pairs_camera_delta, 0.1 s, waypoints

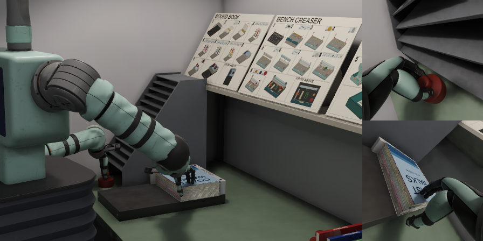R 15 220 1894, 16 86 49, 43 -51 75, 57, tips 13 5 105, 18 74 105, 4 74 105. L -286 208 2169, 13 97 22, 13 20 -97, 19, tips 13 -22 104, 18 -55 105, 3 -52 104. Base. Camera 1507, 0 -98 -20

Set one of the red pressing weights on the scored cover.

R: position x=+0 y=+2 z=+0 rotation rx=-0.1 ry=+0.0 rz=+0.2 grip=+1 thumb thumb_x=+0 thumb_y=+0 thumb_z=+0 index index_x=-1 index_y=-1 index_z=-1 middle middle_x=+0 middle_y=+0 middle_z=+0 | L: position x=-5 y=-15 z=-3 grip=-15 thumb thumb_x=+1 thumb_y=-16 thumb_z=-4 index index_x=-1 index_y=+10 index_z=-3 middle middle_x=+0 middle_y=+5 middle_z=-2 | base forward=+1 left=+0 turn_left=+0.0
